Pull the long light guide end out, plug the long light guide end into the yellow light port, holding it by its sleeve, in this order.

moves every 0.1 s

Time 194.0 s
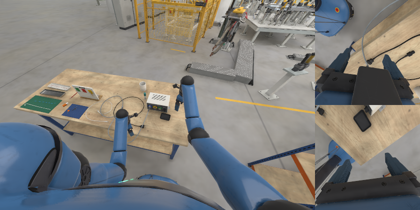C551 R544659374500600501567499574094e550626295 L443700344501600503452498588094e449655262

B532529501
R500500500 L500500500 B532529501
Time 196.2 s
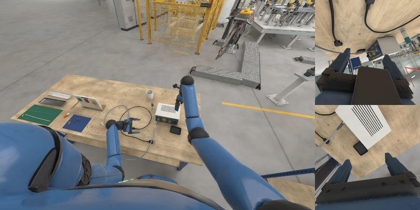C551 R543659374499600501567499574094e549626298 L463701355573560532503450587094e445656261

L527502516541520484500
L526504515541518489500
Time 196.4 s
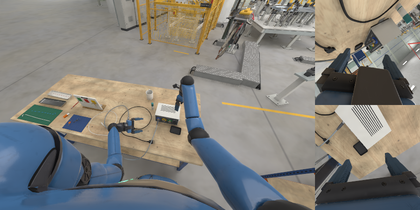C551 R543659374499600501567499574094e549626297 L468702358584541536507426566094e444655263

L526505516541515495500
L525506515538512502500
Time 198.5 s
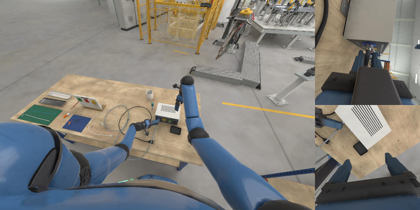C551 R543659373500600501567499574094e549626297 L503714371589524538529405493026e449649287

L504501501
hold
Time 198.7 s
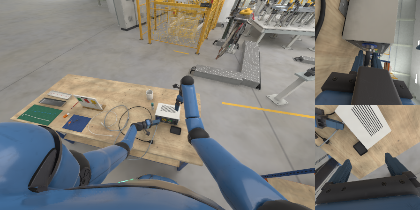C551 R543659373500600501567499574094e549626297 L504714372589524538529405493026e449649288

hold
L500499500500500500474
hold
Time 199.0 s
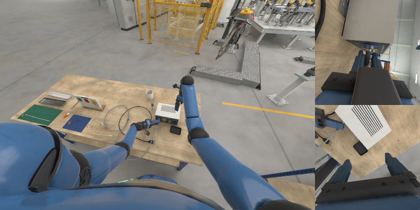C551 R543659374500600501567499574094e549626297 L504714372589524538529405493026e449649289

L500500500
hold
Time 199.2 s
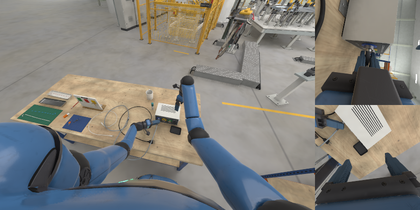C551 R543659373500600501567499574094e549626297 L504714372589524538529405493014e449649289

hold
hold
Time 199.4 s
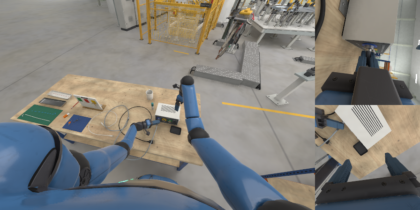C551 R543659374500600501567499574094e549626297 L504714372589524537529405493012e449648289

hold
L499499498
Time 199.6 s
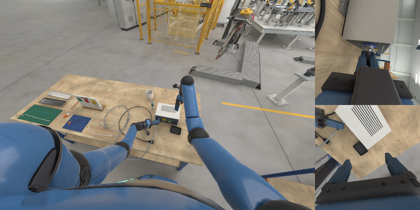C551 R543659373500600501567499574094e549626297 L504714372590525537529405493012e449648289

L499499495
L498500490500499499500
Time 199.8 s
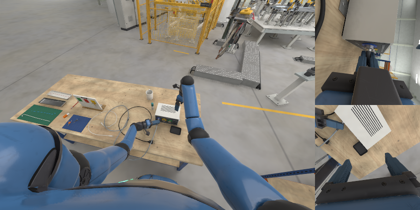C551 R543660373499600501567500574094e549626296 L503714371589525537529405493012e449649287

L497500485
L496500479
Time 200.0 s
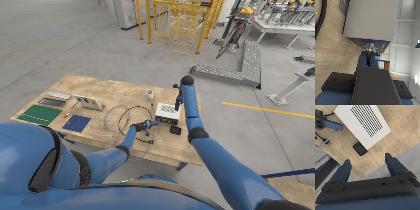C551 R543660373499600501567500574094e549626296 L503714368589524538529404493012e449650283

L495500476
L495500476
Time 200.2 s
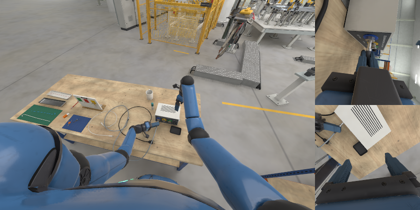C551 R543660373499600501567500574094e549626297 L502714364589524538529404493012e449652279

L496500478
L503499483
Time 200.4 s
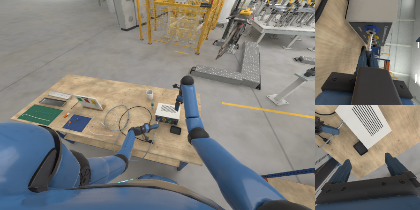C551 R543659374500600501567499574094e549626298 L502714361589524538529404493012e448653275

L511500487
L518501490
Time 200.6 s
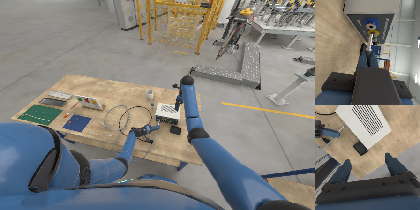C551 R544659374500600501567499574094e549626297 L505714358589524538529404493012e449654271

L521500493
L520499496
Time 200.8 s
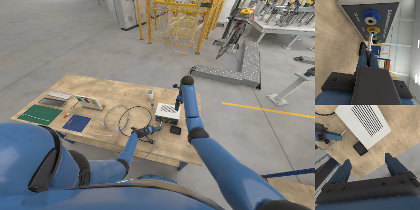C551 R543659373500600501567500574094e549626297 L509714356589524538529404493012e450655268

L517499499
L511499502
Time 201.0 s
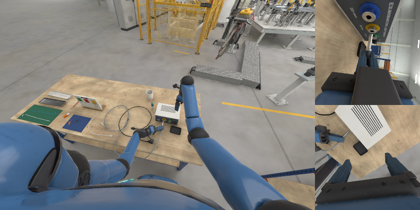C551 R543659373499600501567500574094e549626297 L512714356589524538529404493012e450655269

L506499503
hold
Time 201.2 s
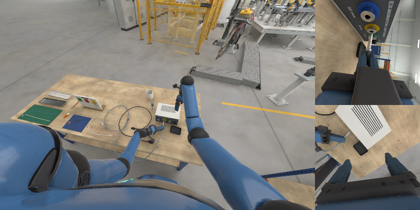C551 R543659374500600501567499574094e549626297 L514714357589524538528404493012e451654270

hold
L500500500
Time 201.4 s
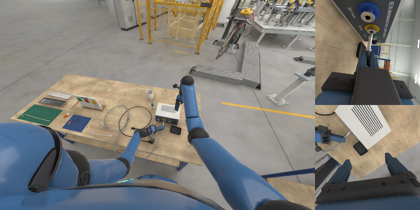C551 R543659373500600501567499574094e549626297 L514714357589524538528404493012e451654270

hold
hold
L501500502
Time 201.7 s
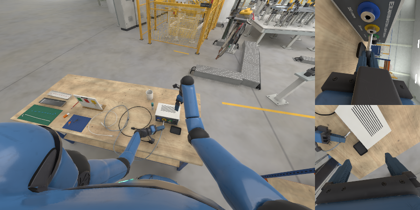C551 R543659374499600501567499574094e549626297 L514714357589524538528404493012e451654270

L501500504
L501499506
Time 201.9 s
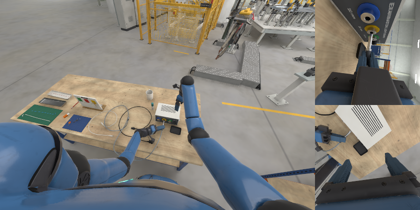C551 R543659374500600501567499574094e549626297 L514714358589524538528404493012e451654272

L501499507
L502500508
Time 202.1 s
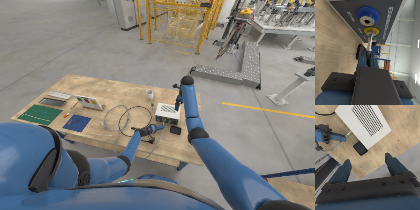C551 R543659373500600501567499574094e549626297 L514714359589524538528404493012e452654273

L502500509
L502499510
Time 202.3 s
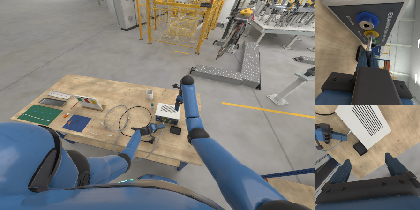C551 R543659373500600501567499574094e549626297 L515714362589524538528404493012e452653276

L503499511
L503499513
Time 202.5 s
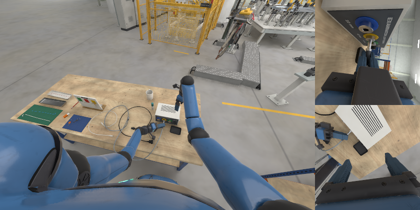C551 R543659374500600501567499574094e549626298 L515714364590524537528404493012e453652279

L504499516
L504499516
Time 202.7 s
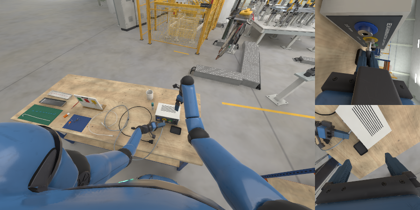C551 R544659374500600501567499574094e549626298 L516714366590524537528404493012e453651283

L504499518
L504500517
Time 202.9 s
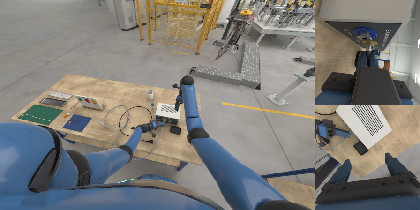C551 R544659374500600501567499574094e549626298 L517714369590524537528404493012e454650287

L503500514
L503500511
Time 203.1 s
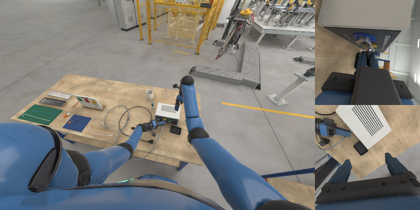C551 R544659374500600501567499574094e549626298 L517714370590524536528404493012e454649289

L503500511
L502500509
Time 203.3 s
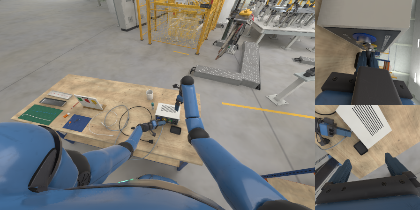C551 R544659374500600502567499574094e549626299 L517714370590524536528404493012e455648290

L502500506
L501500503
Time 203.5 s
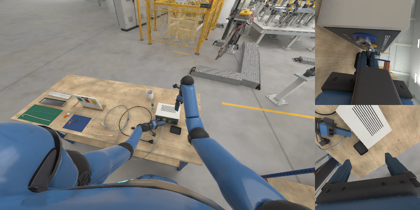C551 R544659374500600501567499574094e549626299 L517714370590524536528404493012e454649289

L500500500
hold
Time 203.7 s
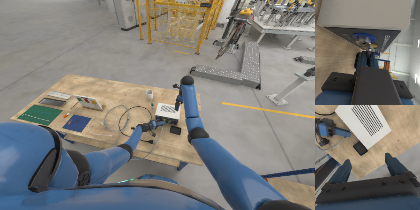C551 R543659374500600501567499574094e549626297 L516714369590524537528404493012e454650286

L501500500
hold
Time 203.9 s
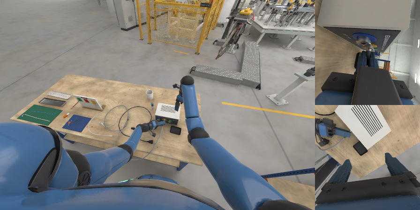C551 R543659374500600501567499574094e549626297 L516714369590524537528404493012e454650286

hold
L500500500500499500514
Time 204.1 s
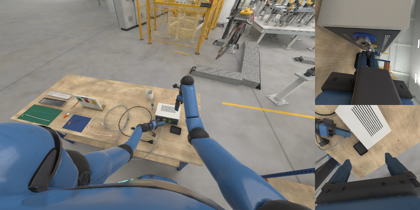C551 R544659373500600501567499574094e549626297 L517714369590524537528404493012e454650286

hold
hold
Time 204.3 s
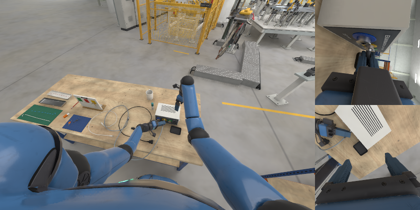C551 R543659373499600501567499574094e549626297 L516714369590524537528404493020e454650286

hold
hold
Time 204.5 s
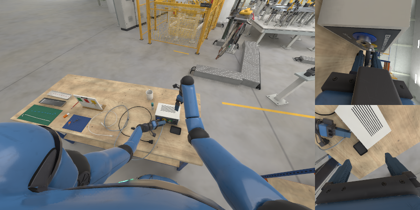C551 R543659374499600501567499574094e549626297 L516714369590524537529404493026e454650285

hold
L500499499500500500540
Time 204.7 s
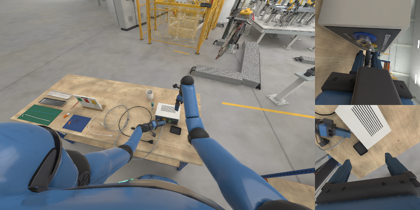C551 R543659373500600501567499574094e549626297 L516714369589524538528404494032e454650285

L497498498500500500540
L492497496500500500531
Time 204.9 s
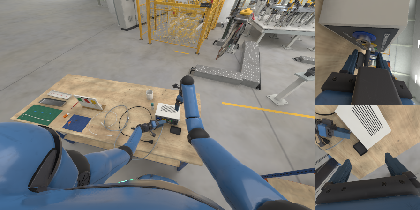C551 R543659373499600501567500574094e549626297 L515714368589524537529404494061e453650284

L484495492
L476491487
